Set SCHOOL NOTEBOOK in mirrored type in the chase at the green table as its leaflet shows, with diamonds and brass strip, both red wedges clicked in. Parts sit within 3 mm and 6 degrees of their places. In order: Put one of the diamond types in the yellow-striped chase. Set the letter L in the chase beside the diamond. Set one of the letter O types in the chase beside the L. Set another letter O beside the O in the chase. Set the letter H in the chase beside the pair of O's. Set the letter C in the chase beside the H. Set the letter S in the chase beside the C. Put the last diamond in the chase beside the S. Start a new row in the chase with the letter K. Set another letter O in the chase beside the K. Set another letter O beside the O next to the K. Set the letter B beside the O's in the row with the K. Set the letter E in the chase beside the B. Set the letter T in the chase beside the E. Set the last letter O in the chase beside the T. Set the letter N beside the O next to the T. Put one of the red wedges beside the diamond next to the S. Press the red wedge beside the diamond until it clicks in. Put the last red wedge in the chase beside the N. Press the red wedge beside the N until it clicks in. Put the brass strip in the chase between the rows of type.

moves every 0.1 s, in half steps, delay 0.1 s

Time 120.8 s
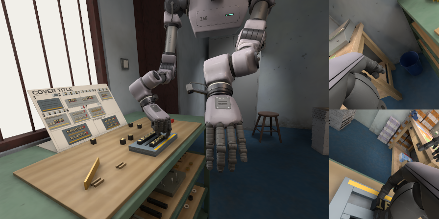C512 R491563402500600500574500432009t515529624i522562625m505545563r488543555l472540551e502496487 L524549335500600500525500597096t515512623i526395624m505394625r484394622l460398603e584473416

R498462504m500500506r500499505l500499504
R493456510t500497500i500504500m500500506r500499505l500499504
R480464533m500500506r500499505l500499505
R463474558500498500500m500499505r500499505l500499504
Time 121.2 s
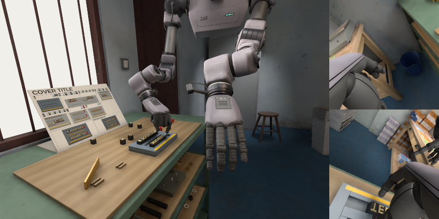C512 R490556403500600500574500432018t515524624i522569625m505544568r488542560l473539554e500495490 L524549335500600500525500597096t515512623i526395624m505394625r484394622l460398603e584473416

R447488583m500499504r500499504l500499504
R438496600500496500500r500499503
R434500605
R434502608499496498500m500500501
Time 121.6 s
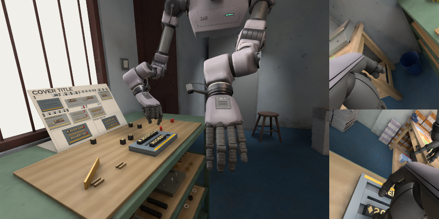C512 R480552420499600500575501434017t515524624i522569625m505543574r489540565l473538559e485488508 L524549335500600500525500597096t515512623i526395624m505394625r484394622l460398603e584473416

R432504609500496497500
R433508606
R440520593500498500500
R448532584500496500500
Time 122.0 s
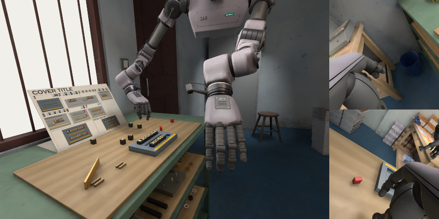C512 R465553443500600500576500435017t515524624i522569625m505543574r489540566l473538559e462467526 L524549335500600500525500597096t515512623i526395624m505394625r484394622l460398603e584473416

R467534555
R482528529
R494514509
hold
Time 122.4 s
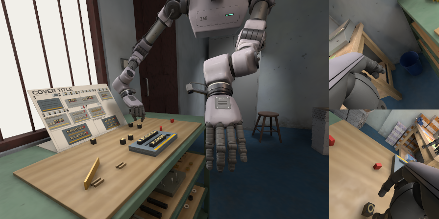C512 R457559456500600500577500437017t515524624i522569625m505543574r489540566l473538559e458460528 L524549335500600500525500597096t515512623i526395624m505394625r484394622l460398603e584473416

R500500500
hold
R501502502
R502512503
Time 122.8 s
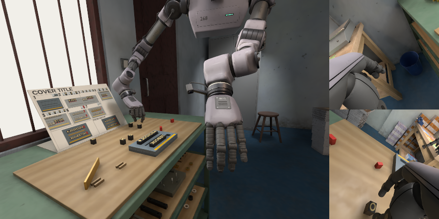C512 R457560456500600500577500437017t515524624i522569625m505543574r489540566l473538559e458461528 L524549335500600500525500597096t515512623i526395624m505394625r484394622l460398603e584473416

R505524506
R505526504
R500522500t500501500i500499500
R500516500t500504500i500496500
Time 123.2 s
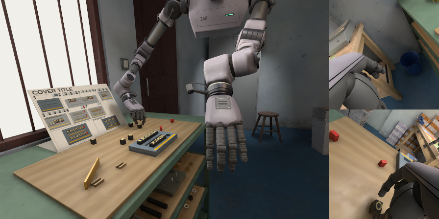C512 R457565457500600500578500437017t515524624i522569625m505543574r489540566l473538559e461465528 L524549335500600500525500597096t515512623i526395624m505394625r484394622l460398603e584473416

R500508500
R500504500t500504500i500496500
Rt500503500i500496500
Rt500503500i500496500
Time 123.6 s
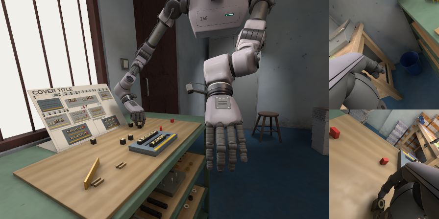C512 R457566457500600500577500437010t515528624i522564625m505543574r489540566l473538559e463467527 L524549335500600500525500597096t515512623i526395624m505394625r484394622l460398603e584473416

Rt500503500i500496500
Rt500501500
Rt500503499i500496499m500500499
Rt500508498i499491497m500500497r500500497l500500498
R500498500t501512496i499488495
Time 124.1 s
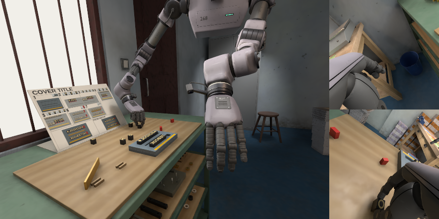C512 R457566457500600500577500437008t515530624i522562626m505543574r489540566l473538559e463467527 L524549335500600500525500597096t515512623i526395624m505394625r484394622l460398603e584473416

R500486500i499489496m500500497r500500497l500500497
R500470500t502513497i499489496m500500497r500500497
R500452497t503512497m500500497l500500498
R506442491m500500497r500500497l500500498
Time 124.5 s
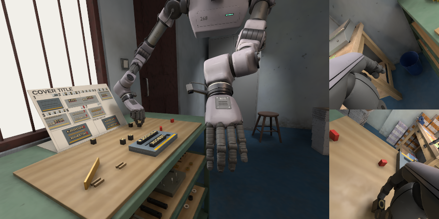C512 R457563457500600500577500437006t514531624i522560625m505543570r489540562l473538556e461464528 L524549335500600500525500597096t515512623i526395624m505394625r484394622l460398603e584473416

R521452469i499488496m500500497r500501497l500500498
R539466445
R556484422m500500497r500501498l500501498
R566496408
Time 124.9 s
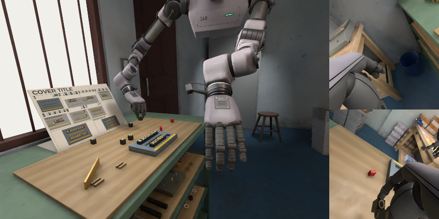C512 R462553450500600500578500437005t514531624i522560625m505543567r488541558l473538554e457459528 L524549335500600500525500597096t515512623i526395624m505394625r484394622l460398603e584473416

R571500401m500501497r500501498l500501498
R570500400
R568500401
R568504401500498500500m500501499r500501499l500501499
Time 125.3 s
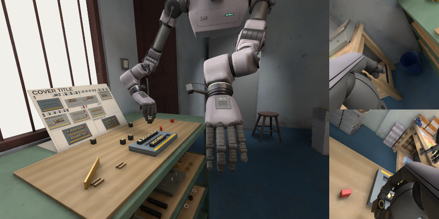C512 R477553429500600500577500437006t514531624i522560625m505544563r488542556l473539552e478483517 L524549335500600500525500597096t515512623i526395624m505394625r484394622l460398603e584473416

R566512408
R554518422
R537518449
R519516476
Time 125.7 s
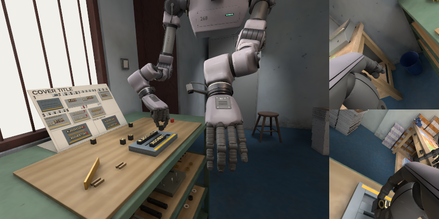C512 R491555409500600500578500437006t514531624i522560625m505545562r488543555l472540551e498495496 L524549335500600500525500597096t515512623i526395624m505394625r484394622l460398603e584473416

R507510492
R500502497
hold
hold
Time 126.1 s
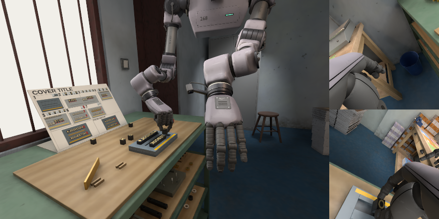C512 R493557406500600500578500437006t514531624i522560625m505545562r488543555l472540551e502496492 L524549335500600500525500597096t515512623i526395624m505394625r484394622l460398603e584473416

R500500500500502500500
R500504500500508500500
R500508500500512500500
R501510502500510500500
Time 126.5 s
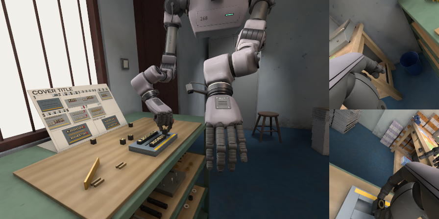C512 R493558406500600500576500435006t514531624i522560625m505545562r488543555l472540551e502496492 L524549335500600500525500597096t515512623i526395624m505394625r484394622l460398603e584473416

R501512502t504512497
R500512500
R499510498
R499510498
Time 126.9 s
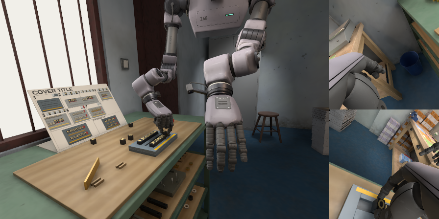C512 R494561406500600500573500432007t515531624i522560625m505545562r488543555l472540551e503496493 L524549335500600500525500597096t515512623i526395624m505394625r484394622l460398603e584473416

R499510498
R498508497
R498506497
R499504498
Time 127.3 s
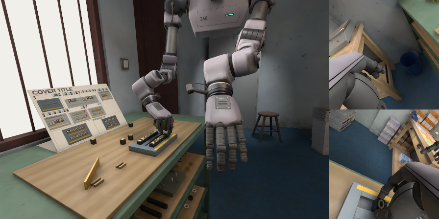C512 R493563406500600500574500432007t516531624i522560625m505545562r488543555l472540551e503496492 L524549335500600500525500597096t515512623i526395624m505394625r484394622l460398603e584473416

hold
hold
R500500500t501509498i499491497
R500502500t501503499i500497499
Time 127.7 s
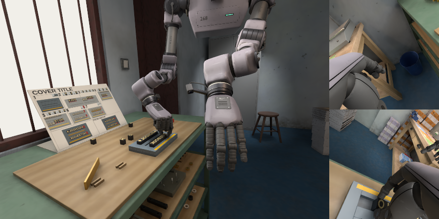C512 R493563406500600500573500432007t516531624i522560625m505545562r488543555l472540551e503496491 L524549335500600500525500597096t515512623i526395624m505394625r484394622l460398603e584473416

Rt500499500i500501500
hold
Ri500501500
R500496500t500499500i500501500
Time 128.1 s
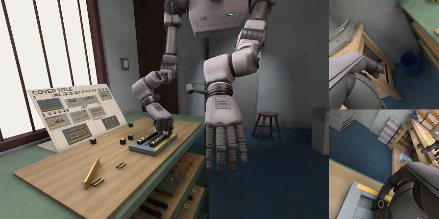C512 R493563406500600500574500432009t515529624i522562626m505545562r488543555l472540551e503496491 L524549335500600500525500597096t515512623i526395624m505394625r484394622l460398603e584473416

R500486500t500497500i500503500
R498476501t500494500i500506500m500499503r500499503l500499502
R496464501t500496500m500498507r500499505l500499504
R489458498m500498508r500499506l500499504
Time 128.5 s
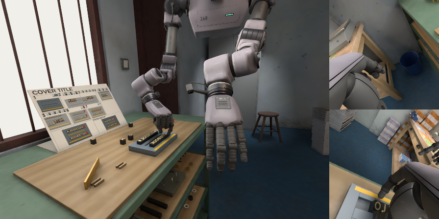C512 R493559406500600500573500432015t515525624i522566626m505544564r488542557l472539552e503496492 L524549335500600500525500597096t515512623i526395624m505394625r484394622l460398603e584473416

R466464498500498500500m500499507r500499506l500499505
R437476500m500500505r500499505l500499504
R409486499500496500500r500499504l500499504
R390496498500496500500r500499502
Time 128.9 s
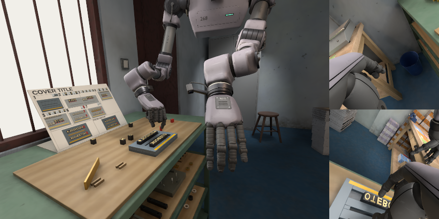C512 R483552405500600500574500433016t515524624i522568626m505543573r489541564l473538558e495494494 L524549335500600500525500597096t515512623i526395624m505394625r484394622l460398603e584473416

R383502498500496500500
R384508500500496500500
R394520500500496500500
R408532497498496501500m500500501
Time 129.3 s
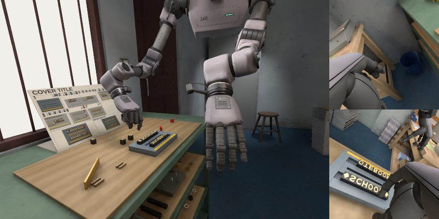C512 R458554405500600500577500436017t515524624i522568626m505543574r489540566l473537560e475487488 L524549335500600500525500597096t515512623i526395624m505394625r484394622l460398603e584473416

R440532497
R471526502
R490516503
hold
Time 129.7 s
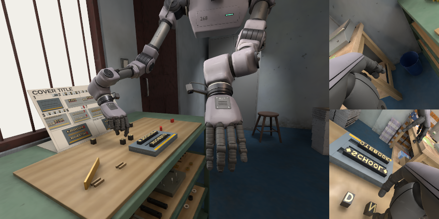C512 R447560405500600500577500437017t515524624i522568626m505543574r489540566l473537560e469483479 L524549335500600500525500597096t515512623i526395624m505394625r484394622l460398603e584473416

hold
hold
R504512502502498499500
R505524504
R504526502
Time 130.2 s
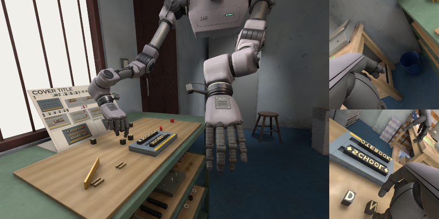C512 R447561405500600500578500437017t515524624i522568626m505543574r489540566l473537560e470483478 L524549335500600500525500597096t515512623i526395624m505394625r484394622l460398603e584473416

R501520502t500502500i500498500
R498514501t500505500i500495500
R500510500
Rt500504500i500495500
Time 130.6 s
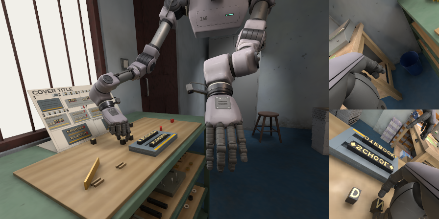C512 R447566405500600500578500437014t515526624i522566626m505543574r489540566l473537560e471484475 L524549335500600500525500597096t515512623i526395624m505394625r484394622l460398603e584473416

Rt500504500i500495500
Rt500504500i500495500
Rt499500500i500498500
Rt500505499i499494498m500500499l500500499
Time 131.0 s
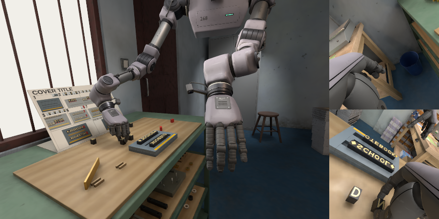C512 R447566405500600500578500437007t515530625i522562626m505543574r489540566l473537560e471484475 L524549335500600500525500597096t515512623i526395624m505394625r484394622l460398603e584473416

Rt501510497i499490496m500500497r500500497l500500497
Rt502513496i499488495
R500498500m500500497r500500497l500500497
R500484500t502513496i499487496m500500497r500500497l500500498
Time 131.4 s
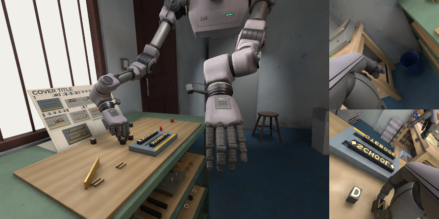C512 R447566405500600500578500437006t514531624i522560625m505543572r489540563l473537557e471484475 L524549335500600500525500597096t515512623i526395624m505394625r484394622l460398603e584473416

R500470500m500500497l500500498
R501454502m500500497r500500497l500500498
R511444502
R537452502t504512497i499487495m500500497r500501497l500501498
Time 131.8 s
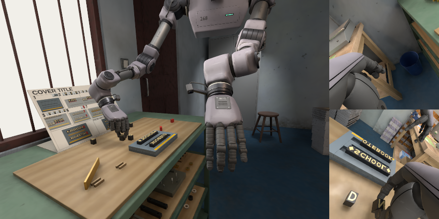C512 R447560405500600500578500437005t513532624i522560626m505543568r489540560l473537555e470483479 L524549335500600500525500597096t515512623i526395624m505394625r484394622l460398603e584473416

R565466506
R594484509m500500497r500501498l500501498
R612496508
R622502508t503513496m500501498r500501499l500501499
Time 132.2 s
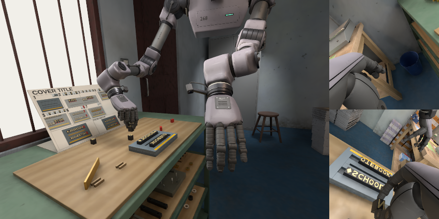C512 R460552407500600500578501437005t514531624i522560626m505543565r488541557l473538552e474486490 L524549335500600500525500597096t515512623i526395624m505394625r484394622l460398603e584473416

R620506509
R610514509
R592520508
R561520504
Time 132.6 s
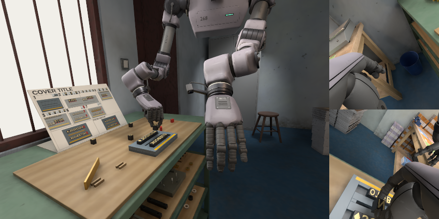C512 R486554409500600500578500437006t514531624i522560626m505544563r488542556l472539551e494494496 L524549335500600500525500597096t515512623i526395624m505394625r484394622l460398603e584473416

R531516501
R511508502
R503502500
hold
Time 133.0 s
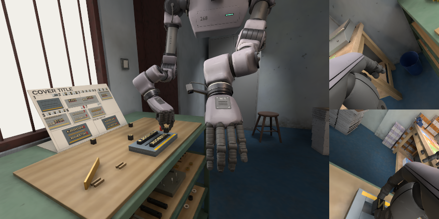C512 R495557410500600500578500437006t514531624i522560626m505544563r488542556l472539551e503496496 L524549335500600500525500597096t515512623i526395624m505394625r484394622l460398603e584473416

hold
R500500500
R500504500500506500500
R502508499500512500500
R503512500500510500500
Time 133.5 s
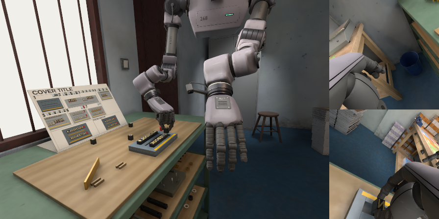C512 R495558410500600500577500436006t514531624i522560626m505544563r488542556l472539551e504496496 L524549335500600500525500597096t515512623i526395624m505394625r484394622l460398603e584473416

R501512502
R499510498
R499510498
R499510498
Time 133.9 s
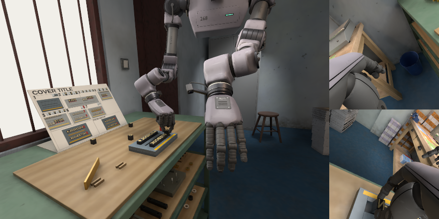C512 R496560410500600500574500433006t514531624i522560626m505544563r488542556l472539551e505496496 L524549335500600500525500597096t515512623i526395624m505394625r484394622l460398603e584473416

R499510498
R499510498
R498508497
Rt504513496m500501499r500501499l500501499
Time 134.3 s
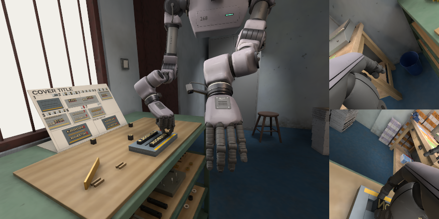C512 R495563409500600500574500433006t514531624i522560626m505544563r488542556l472539551e505496495 L524549335500600500525500597096t515512623i526395624m505394625r484394622l460398603e584473416

hold
R500500500
hold
Rt502510498i499490497
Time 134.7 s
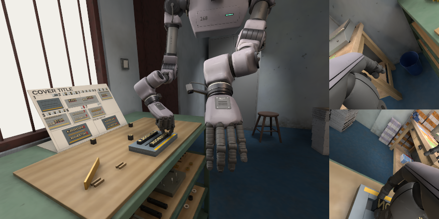C512 R495563409500600500574500433006t515531624i522560626m505545562r488543555l472540551e505496495 L524549335500600500525500597096t515512623i526395624m505394625r484394622l460398603e584473416

R500502500t501503499i500497499
Rt500499500i500501500
R500502500
Ri500501500
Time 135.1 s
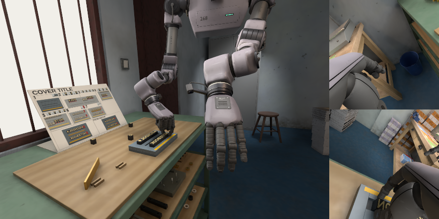C512 R495563409500600500574500433008t515530624i522561626m505545562r488543555l472540551e505496495 L524549335500600500525500597096t515512623i526395624m505394625r484394622l460398603e584473416

R500500500t500499500i500501500
R500498500t500497500i500504500
R500488500t501494500i501508500m500499503r500499503l500499503
R498476501t500495500m500498507r500497506l501498505
R498464504500502500500t500498500i500504500m500498507r500498507l501498506
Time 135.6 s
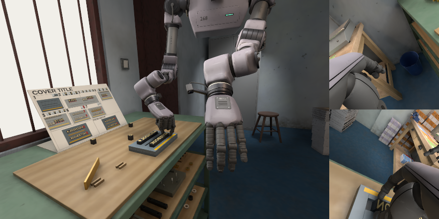C512 R495562409500600500574500433014t515526624i522565626m505545563r488543556l472540551e505496495 L524549335500600500525500597096t515512623i526395624m505394625r484394622l460398603e584473416

R498458511500508500500m500499507r500499506l500499505
R492464536500526500500m500500505r500500504l500499504
R484476565500546500500r500500503
R477494595500566500500m500501502
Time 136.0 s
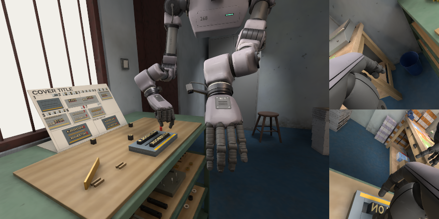C512 R494554412500600500567500426017t515524624i522569626m505543572r489540564l473538558e504495503 L524549335500600500525500597096t515512623i526395624m505394625r484394622l460398603e584473416

R473506611500580500500
R474520608499578498500
R477532593498566501500
R484534562500546503500
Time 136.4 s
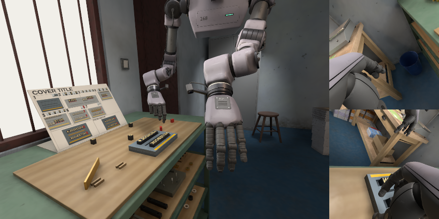C512 R489555434501600501519500402017t515524624i522569626m505544574r489541566l473537559e507485531 L524549335500600500525500597096t515512623i526395624m505394625r484394622l460398603e584473416

R494530532498524501500
R497518512498510501500
hold
hold
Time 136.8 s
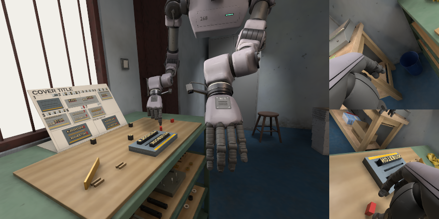C512 R486560443501600499496499400017t515524624i522569626m505544574r489541566l473537559e512481537 L524549335500600500525500597096t515512623i526395624m505394625r484394622l460398603e584473416

hold
R504512499503502500500
R507524500503504500500
R506524498
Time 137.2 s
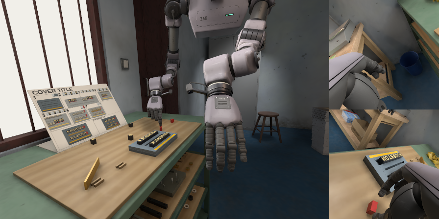C512 R487562443500600501495501400017t515524624i522569626m505544574r489541566l473537559e513481537 L524549335500600500525500597096t515512623i526395624m505394625r484394622l460398603e584473416

R502520499t500502500i500498500
R498516501t500505500i500495500
R498510501
R500504500t500504500i500495500
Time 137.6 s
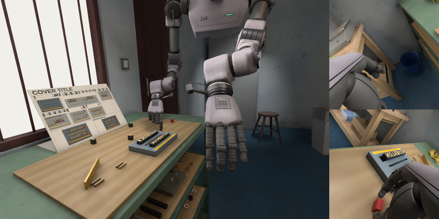C512 R487566443500600501495501400013t515527624i522566626m505544574r489541566l473537559e515483534 L524549335500600500525500597096t515512623i526395624m505394625r484394622l460398603e584473416

Rt500504500i500495500
Rt500504500i500495500
Rt500501500i500499500
Rt500504499i499495498
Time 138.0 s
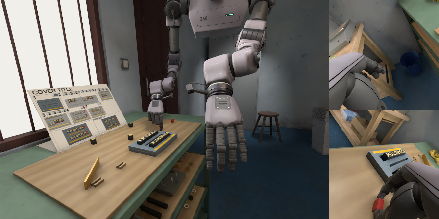C512 R487567443500600501495501400008t515530625i522562626m505544574r489541566l473537559e515483534 L524549335500600500525500597096t515512623i526395624m505394625r484394622l460398603e584473416

Rt501509497i499490496m500500497r500500497l500501498
Rt501513496i499487495l500500497
R500498500t502512496m500500497r500500497
R500486500t502512496m500500497r500500497l500500498
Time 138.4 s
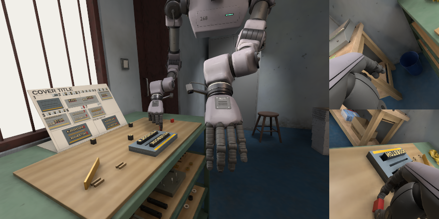C512 R487567443500600501495501400006t514531624i522560625m505544571r489541563l473538557e515483534 L524549335500600500525500597096t515512623i526395624m505394625r484394622l460398603e584473416

R500470500t503512497m500500497l500500498
R499452498500498500500m500500497r500500497l500500498
R498442491500492500500
R496450475500472500500m500500497r500501497l500501498
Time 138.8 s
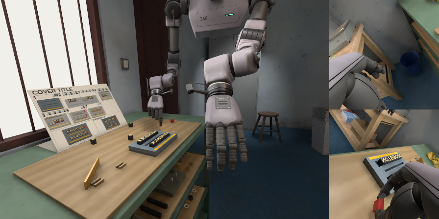C512 R487559443500600501496501400006t514531624i522560625m505544568r489541560l473537555e514481537 L524549335500600500525500597096t515512623i526395624m505394625r484394622l460398603e584473416

R492466456500450500500
R487486437502428499500
R488500424502414499500m500500497r500501498l500501498
R488510424500416497500
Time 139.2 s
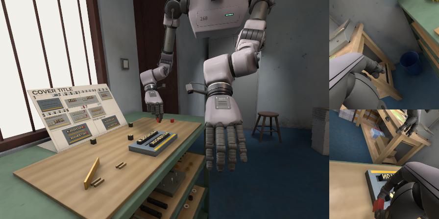C512 R486553433499600501538502407006t514531624i522560625m505544565r488542557l473538553e500484531 L524549335500600500525500597096t515512623i526395624m505394625r484394622l460398603e584473416

R488516434500424497500
R493518458499450498500
R497514477499474498500
R500510493
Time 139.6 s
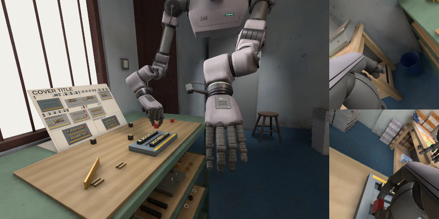C512 R484556420499600500576501435006t514531624i522560625m505544563r488542556l472539551e490490509 L524549335500600500525500597096t515512623i526395624m505394625r484394622l460398603e584473416

hold
hold
hold
R500500500500504500500
R501502502500512500500t504512496m500501500r500501500l500501499
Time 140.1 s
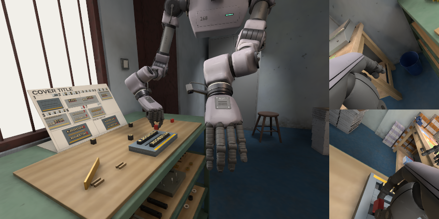C512 R484557420500600500577500437006t514531624i522560625m505544563r488542556l472539551e490491506 L524549335500600500525500597096t515512623i526395624m505394625r484394622l460398603e584473416

R502506503500514500500
R501510502
R499510498
R498510497
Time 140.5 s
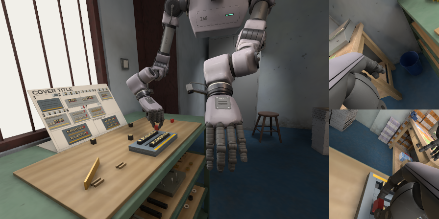C512 R484558420500600501573500431006t515531624i522560625m505545563r488543556l472540550e491491508 L524549335500600500525500597096t515512623i526395624m505394625r484394622l460398603e584473416

R499510498
R500510500
R500512500
R500512500
